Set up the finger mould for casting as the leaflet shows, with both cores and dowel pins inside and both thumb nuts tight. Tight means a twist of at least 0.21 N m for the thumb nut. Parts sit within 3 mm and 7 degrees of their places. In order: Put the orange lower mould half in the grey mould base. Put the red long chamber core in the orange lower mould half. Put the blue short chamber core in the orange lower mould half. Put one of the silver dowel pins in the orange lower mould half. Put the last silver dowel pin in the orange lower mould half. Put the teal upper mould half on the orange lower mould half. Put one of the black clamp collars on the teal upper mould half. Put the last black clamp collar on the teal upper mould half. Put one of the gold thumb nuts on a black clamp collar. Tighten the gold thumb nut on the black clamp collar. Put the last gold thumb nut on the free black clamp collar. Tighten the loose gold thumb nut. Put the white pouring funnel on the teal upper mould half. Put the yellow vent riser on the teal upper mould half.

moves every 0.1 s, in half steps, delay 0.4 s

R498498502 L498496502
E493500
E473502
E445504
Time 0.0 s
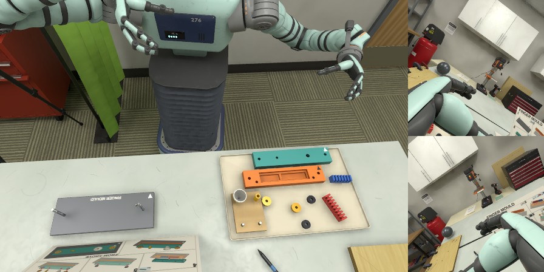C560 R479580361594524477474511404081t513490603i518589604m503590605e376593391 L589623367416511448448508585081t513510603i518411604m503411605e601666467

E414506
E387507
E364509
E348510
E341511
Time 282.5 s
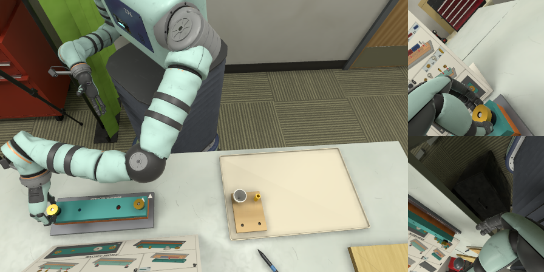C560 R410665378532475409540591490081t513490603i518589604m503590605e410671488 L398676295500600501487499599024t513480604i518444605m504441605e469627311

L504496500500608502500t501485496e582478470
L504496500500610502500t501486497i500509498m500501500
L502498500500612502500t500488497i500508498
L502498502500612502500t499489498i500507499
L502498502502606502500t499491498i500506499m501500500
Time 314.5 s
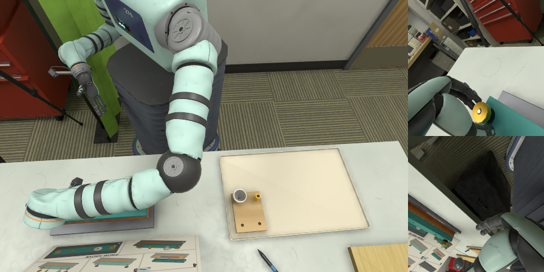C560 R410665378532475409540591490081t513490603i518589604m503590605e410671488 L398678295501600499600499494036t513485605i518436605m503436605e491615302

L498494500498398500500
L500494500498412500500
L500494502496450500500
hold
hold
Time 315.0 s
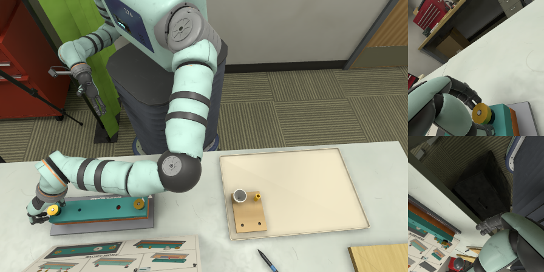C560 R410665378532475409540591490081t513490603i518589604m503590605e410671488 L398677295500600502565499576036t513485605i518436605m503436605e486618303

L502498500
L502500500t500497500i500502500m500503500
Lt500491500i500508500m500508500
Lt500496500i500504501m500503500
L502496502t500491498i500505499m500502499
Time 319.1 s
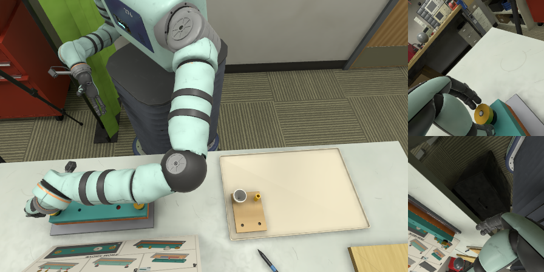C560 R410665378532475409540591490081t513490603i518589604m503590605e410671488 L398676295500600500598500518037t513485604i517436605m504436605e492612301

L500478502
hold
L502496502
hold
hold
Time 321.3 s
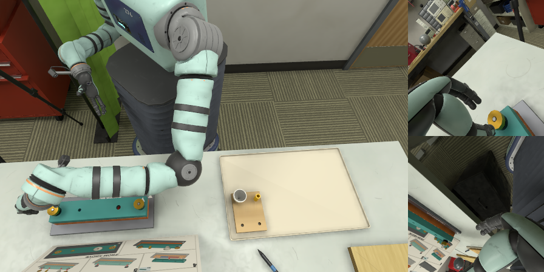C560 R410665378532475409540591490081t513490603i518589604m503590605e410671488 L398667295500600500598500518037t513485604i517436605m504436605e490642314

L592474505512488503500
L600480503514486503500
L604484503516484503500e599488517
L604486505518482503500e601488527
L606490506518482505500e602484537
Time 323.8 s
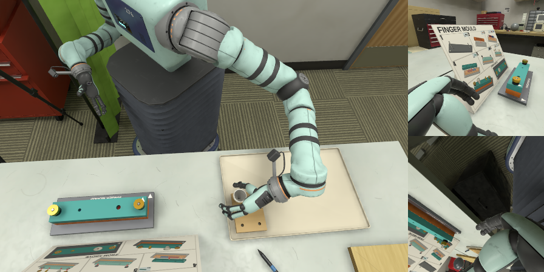C560 R410665378532475409540591490081t513490603i518589604m503590605e410671488 L526662302437568537551501586056t513495604i518426605m504426605e567637378

L503528510502496502500
L496514506
L498502502
L500498502500500500500
hold
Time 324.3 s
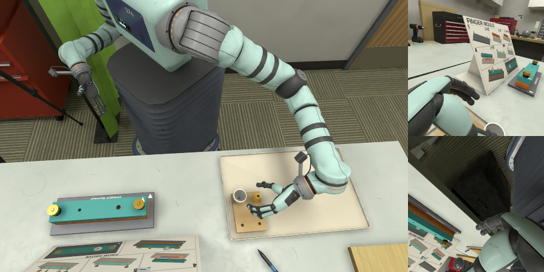C560 R410665378532475409540591490081t513490603i518589604m503590605e410671488 L539671305429562534543500590056t513495604i518426605m504426605e566639381

L496500502
L488516505
L479532511
L475534513
L479532511
L481526509
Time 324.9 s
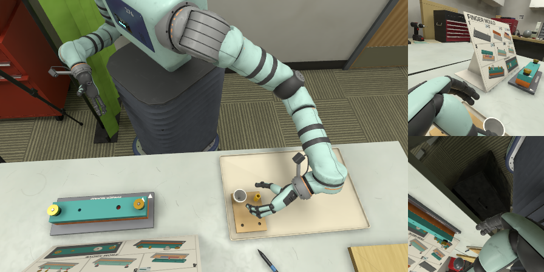C560 R410665378532475409540591490081t513490603i518589604m503590605e410671488 L539674305429562534543500590056t513495604i518426605m504426605e565641381

L484522507
L490516505
L494510506
hold
L496498502
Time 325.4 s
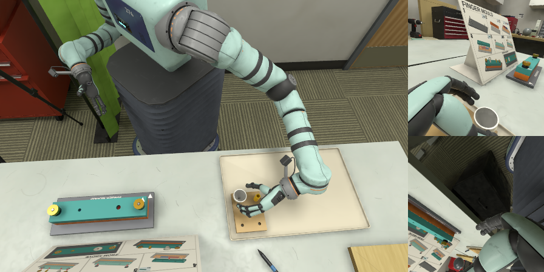C560 R410665378532475409540591490081t513490603i518589604m503590605e410671488 L533683308429562534543500590056t513495604i518426605m504426605e561646383

Lt500496500i500503500m500503500
Lt500494500i500505500m500505500
Li500505500
Lt500495500i500505500m500505500
Lt500495500i500505500m500505500
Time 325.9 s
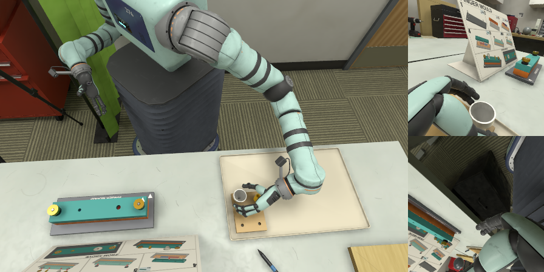C560 R410665378532475409540591490081t513490603i518589604m503590605e410671488 L532685308429562534543500590056t513495604i518426605m504426605e560647384

L500496502i500505500m500505500
Lt500496500i500505500m500505500
Lt500496500i500505500m500505500
Lt500496500i500505500m500505500
Lt500501500i500500499m500505500
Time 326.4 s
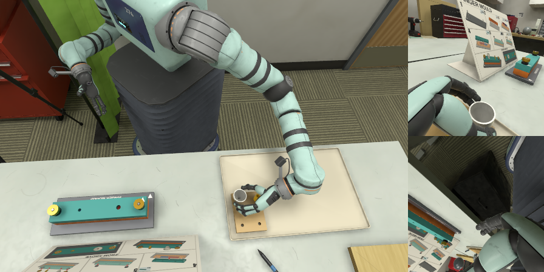C560 R410665378532475409540591490081t513490603i518589604m503590605e410671488 L532685308429562534543500590041t513488604i518434605m504434605e560647384

Lt500499500i500501500m499500500
Lt500494499i500504499m500500499
Lt501491499i500505500
Lt500493499m500501499
Lm500502500
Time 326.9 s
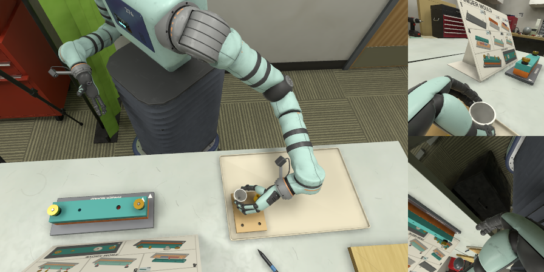C560 R410665378532475409540591490081t513490603i518589604m503590605e410671488 L532685308429562534543500590036t513487605i518437605m504440605e560647384

L500492500
L500486500t501494499i499505499
L498482502
L498482502
L500480502t501493499
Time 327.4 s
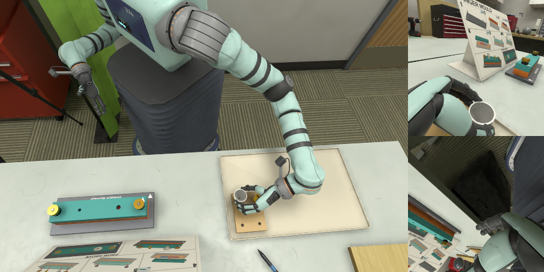C560 R410665378532475409540591490081t513490603i518589604m503590605e410671488 L532685308429562534543500590034t512485604i518438606m503439605e560647384

L500476502
L498474502m500502499
L498476502i500505499
L500476502
L500476502t500492499e502498502
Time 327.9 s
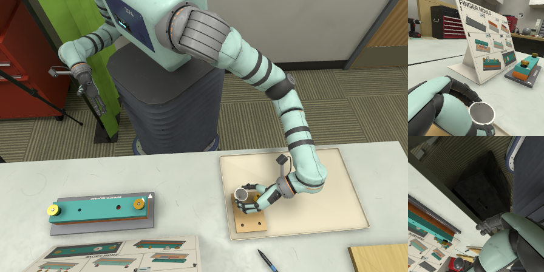C560 R410665378532475409540591490081t513490603i518589604m503590605e410671488 L532681308429562534543500590034t513485604i518438605m503439605e562645385

L498484502e500500502
hold
Li500506499
L500496500
L498492500
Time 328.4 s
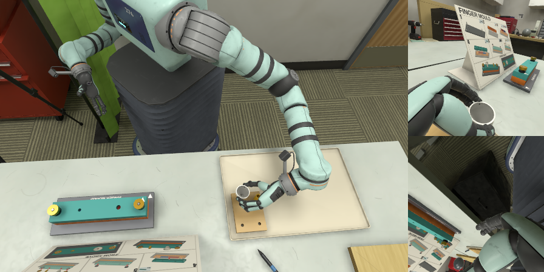C560 R410665378532475409540591490081t513490603i518589604m503590605e410671488 L532676308429562534543500590033t513485604i518438605m503439605e563643385

L494476500
L484458499500504500500
L462446498500508500500
L438444495500508500500
L418450490500510500500
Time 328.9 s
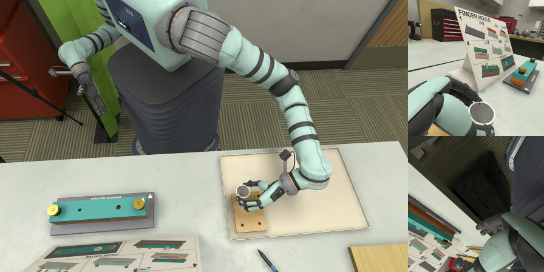C560 R410665378532476409540591490081t513490603i518589604m503590605e410671488 L531673308429562534543500590033t512485604i518438605m503439605e564642385

L406458489500514500500
L400466489500516502500e495508452
L399474487500516502500e489512441
L397480487500518500500e485510433
L396484489500520500500e480510425
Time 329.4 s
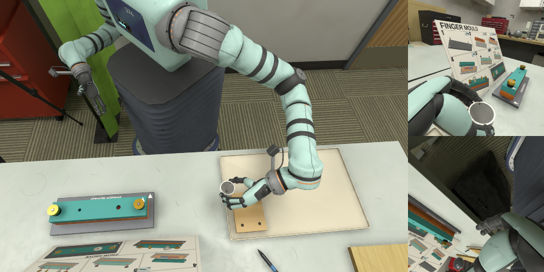C560 R410665378532475409540591490081t513490603i518589604m503590605e410671488 L514661306433563540552499586033t512485604i518438605m503439605e566638380

L394488488500520500500e474508419
L395492486500520500500e466510416
L397494487500518500500e456512416
L397500487500518500500e448514419
L396504489500516500500e440516423
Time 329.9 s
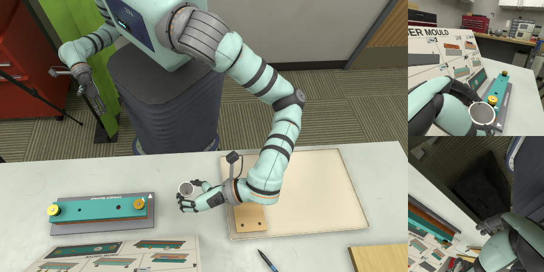C560 R410665378532476409540591490081t513490603i518589604m503590605e410671488 L486656303442562552566499575033t512485604i518439605m503439605e562641360

L396510489498514500500e434518430
L402518489498512500500e429520440
L412524491498510500500e430522454
L432532494498508500500e439524471
L454538496498506500500e453524485
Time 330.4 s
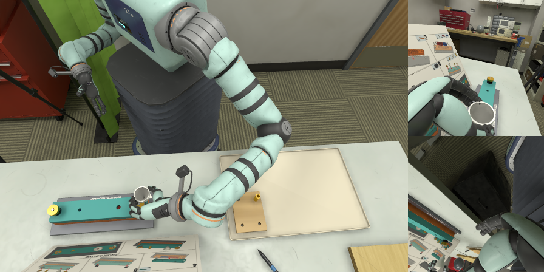C560 R410665378532476409540591490081t513490603i518589604m503590605e410672488 L457658300452562562578498562033t512485604i518439605m503439605e547644338

L476536499e470522498
L492528502t502492499i499506499e484516505
L500516502500500500500
hold
hold
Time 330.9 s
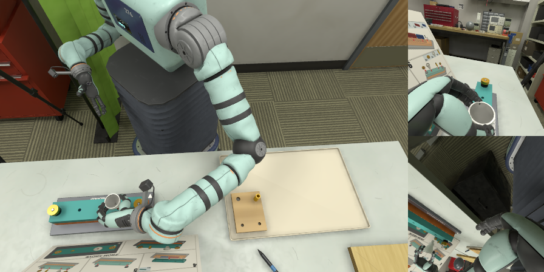C560 R410665378532476409540591490081t513490603i518589604m503590605e410671488 L441667298457562565583498556033t512485604i518439605m503439605e532650331

hold
L496498502505500488500
L492502502511500479500
L490502497513500477500
L492502496513500481500
